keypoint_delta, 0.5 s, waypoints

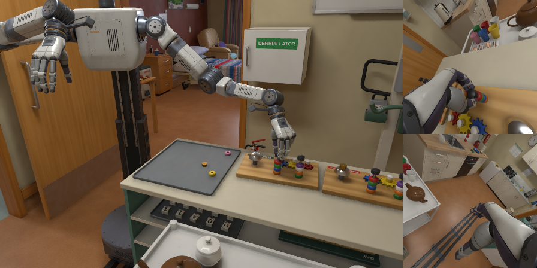R -429 191 869, 0 100 0, -4 0 -100, 96, tips 15 -12 123, 21 106 124, 4 106 125, -13 107 122, -28 104 102. L 296 523 1037, 0 100 1, -27 -1 96, 20, tips 15 -30 124, 23 -65 125, 6 -64 125, -10 -42 56, -22 -42 51. Base. Camera 640, -1 39 92, 100 2 0

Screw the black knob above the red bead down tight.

R500501499500499501500499501 L499501500511500485487499510t501488497i499505499m500506498r500500501l500500500 B500500500
